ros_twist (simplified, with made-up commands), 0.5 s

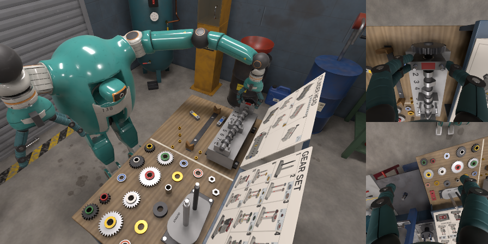R 418 -319 1205, 0 0 -100, 0 100 0, 126, tips 0 -75 146, 12 74 147, -12 74 147. L 579 498 962, -1 2 -100, 99 14 -1, 66, tips 0 46 146, 12 -35 146, -12 -39 146. Base. Camera 901 -342 1629, -49 53 -70, 73 69 1

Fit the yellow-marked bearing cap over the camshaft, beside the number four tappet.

right_twist: {linear: {x: 0.000, y: 0.000, z: 0.000}, angular: {x: 0.00, y: 0.00, z: 0.00}}
right_gripper: {position: 0.126}
right_thumb: {thumb_x: 0.000, thumb_y: 0.000, thumb_z: 0.000}
right_index: {index_x: 0.000, index_y: 0.000, index_z: 0.000}
right_middle: {middle_x: 0.000, middle_y: 0.000, middle_z: 0.000}
left_twist: {linear: {x: 0.000, y: 0.000, z: 0.000}, angular: {x: 0.00, y: 0.00, z: 0.00}}
left_gripper: {position: 0.100}
left_thumb: {thumb_x: 0.000, thumb_y: 0.034, thumb_z: 0.000}
left_index: {index_x: 0.000, index_y: -0.043, index_z: 0.001}
left_middle: {middle_x: 0.000, middle_y: -0.043, middle_z: 0.001}
cmd_vel: {linear: {x: 0.000, y: 0.000}, angular: {z: 0.000}}
